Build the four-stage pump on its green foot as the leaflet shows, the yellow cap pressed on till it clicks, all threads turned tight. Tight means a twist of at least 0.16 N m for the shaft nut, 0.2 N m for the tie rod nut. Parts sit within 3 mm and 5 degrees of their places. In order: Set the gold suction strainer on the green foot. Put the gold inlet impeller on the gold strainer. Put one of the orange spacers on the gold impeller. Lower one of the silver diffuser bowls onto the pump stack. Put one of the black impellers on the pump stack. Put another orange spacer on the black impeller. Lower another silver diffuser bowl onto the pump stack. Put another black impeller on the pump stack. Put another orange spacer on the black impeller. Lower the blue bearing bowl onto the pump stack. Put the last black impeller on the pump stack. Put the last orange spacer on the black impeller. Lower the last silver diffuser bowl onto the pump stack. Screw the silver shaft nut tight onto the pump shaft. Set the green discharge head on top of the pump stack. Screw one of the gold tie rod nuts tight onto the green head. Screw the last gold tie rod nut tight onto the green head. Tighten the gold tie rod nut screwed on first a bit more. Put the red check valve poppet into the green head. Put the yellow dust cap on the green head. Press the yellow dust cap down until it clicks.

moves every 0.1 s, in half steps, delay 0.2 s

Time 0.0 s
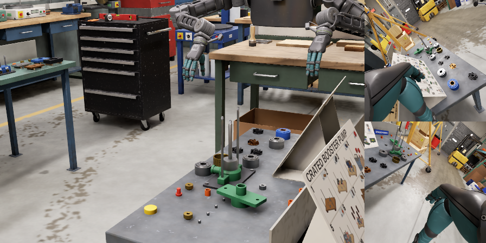C516 R513604785500600500449500414096t515488623i521606624m504606625r487607622e496550893 L629590736500600500551501586096t515512623i521394624m504394625r487393622e721563797

hold
B502500498
B506500494
B512500487
B520500480
B527501473
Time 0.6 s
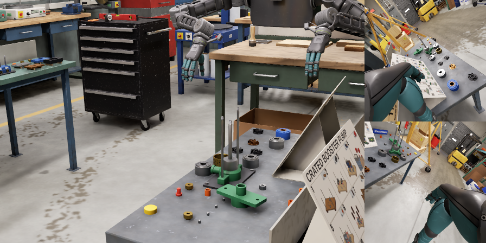C516 R511605785500600500448500415096t515488623i521606624m504606625r487607622e496550893 L627591735500600500552500586096t515512623i521394624m504394625r487393622e720563795

B533501468
B539502462
B545504456
B551506450
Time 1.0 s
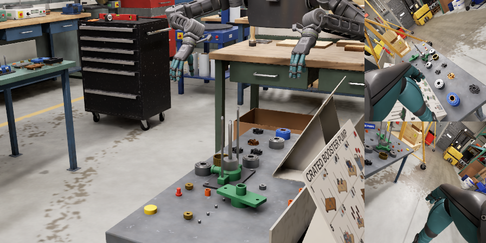C516 R497605785500600500441500419096t515488623i521606624m504606625r487607622e491550894 L608590725500600500558501581096t515512623i521394624m504394625r487393622e708563780

B557508446
B562511442
B565514439
B568518436
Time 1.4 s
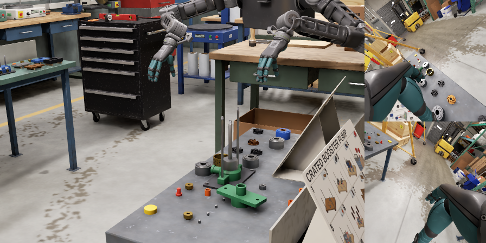C516 R473605785500600500430500428096t515488623i521606624m504606625r487607622e483550894 L575591710500600500569500572096t515512623i521394624m504394625r487393622e683563752

B570522433
B571526431
B571529431
B570533431
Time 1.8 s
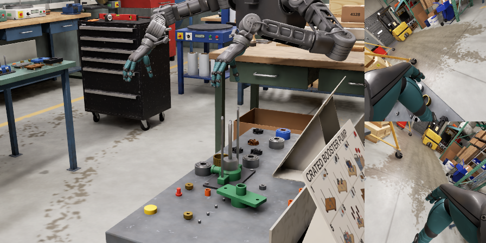C516 R446605787500600500418500443096t515488623i521606624m504606625r487607622e475550893 L532591695500600500581500558096t515512623i521394624m504394625r487393622e646563717

B568536431
B564539432
B560541434
B556542436
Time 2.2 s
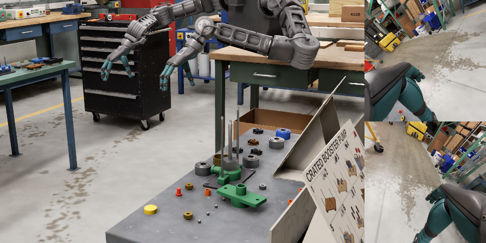C516 R423604790500600500409500460096t515488623i521606624m504606625r487607622e471550889 L489590683500600500591500541096t515512623i521394624m504394625r487393622e605563683

B551542439
B545541443
B540539448
B534536452
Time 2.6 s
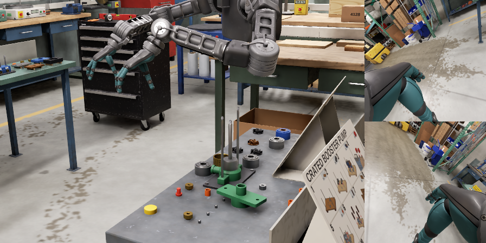C516 R407604794500600500403500477096t515488623i521606624m504606625r487607622e472550883 L453590677500600500597500524096t515512623i521394624m504394625r487393622e565563656

B529533457
B524529463
B519525469
B514520475
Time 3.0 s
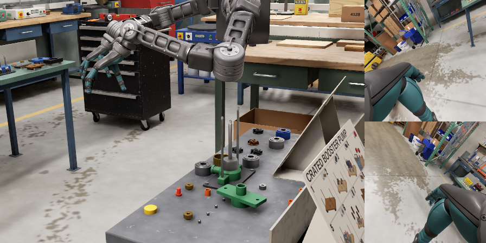C516 R399604799500600500401500490096t515488623i521606624m504606625r487607622e475550877 L429590676500600500599500511096t515512623i521394624m504394625r487393622e536563640

B510515481
B507510489
B503504495
hold
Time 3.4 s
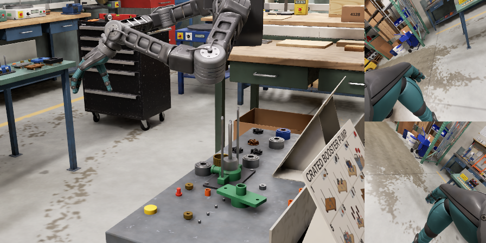C516 R397604801500600500400500496096t515488623i521606624m504606625r487607622e478550874 L418590676500600500600500504096t515512623i521394624m504394625r487393622e521563633

hold
hold
hold
hold
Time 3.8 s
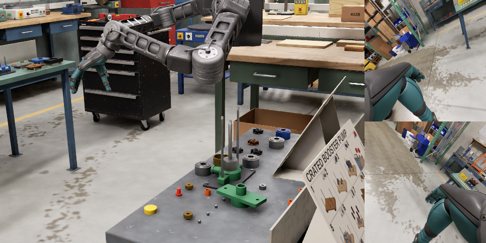C516 R397605801500600500400500497096t515488623i521606624m504606625r487607622e478550873 L418591677500600500600500504096t515512623i521394624m504394625r487393622e519563632

hold
hold
hold
hold
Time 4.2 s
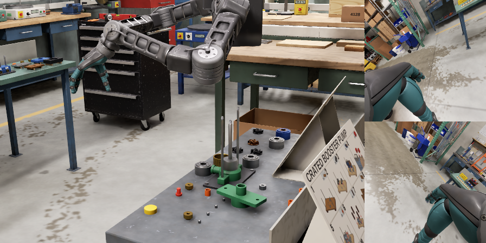C516 R396604801500600500400500497096t515488623i521606624m504606625r487607622e478550873 L418590677499600500600501504096t515512623i521394624m504394625r487393622e519563632

Li499500500m500507500r500502500
Li497500500m500533494r500520501
Li495500500m501555473r501551487
Li495500500m502550457r502562457
Lm502526461r502541448
hold
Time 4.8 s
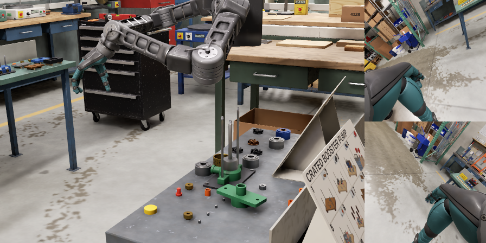C516 R396604801500600500400500497096t515488623i521606624m504606625r487607622e478550873 L418590677499600500600501504085t515512623i518395624m504430617r488419621e519563632

Lm500502493r501501484
Lm500501495
Lt500498501i500504501r500500497
L513504499502504500500t500488502i500517502
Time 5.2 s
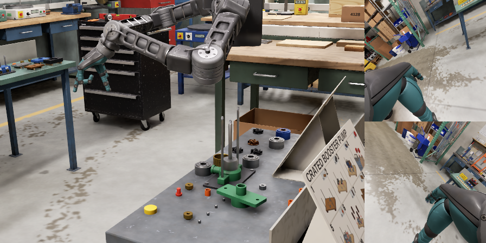C516 R396604801500600500400500497096t515488623i521606624m504606625r487607622e478550873 L418590677499600500600501504072t515512623i515395624m506456578r490460569e519563632

L528510496502508500500t500488501
L551526493504518499500t500487500i500506500
L567542492508526500500t500493500i500502500
L573554493511532498500
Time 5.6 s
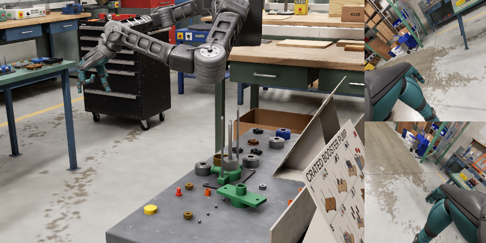C516 R396604801500600500400500497096t515488623i521606624m504606625r487607622e478550873 L420591676499600501600501501056t515504624i515409626m506457574r490460566e522562630

L568556496511536498500t500504499i500503500
L562554499511538496500t500491501i501516500m500500498r500499498
L558552498513538497500t500498500i500502500m500499500r500499500
L556548496513536497500t501483499i501513499m500500498r500500499
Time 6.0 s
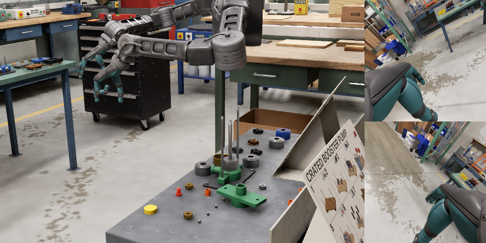C516 R397605801500600500400500497096t515488623i521606624m504606625r487607622e478550873 L434601675501600507598500480049t515498625i515411626m506457574r490460566e536550622

L554542495511536496500t500503499i500491500m500500501r500500501
L554538495510536494500
L554536495510536494500i499490500
L555532493510538494500
